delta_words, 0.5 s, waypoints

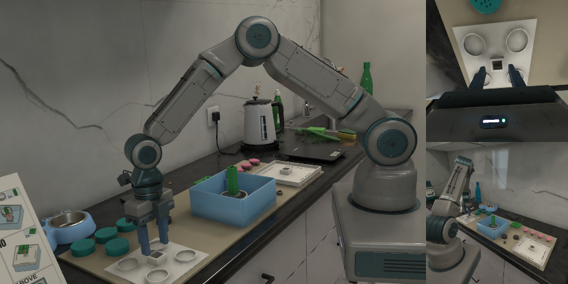R -166 447 837, 1 100 0, 59 -1 80, 49. Base. Camera 506, -2 25 97, 100 7 0

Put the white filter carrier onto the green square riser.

R down 34 away 1 B500500500
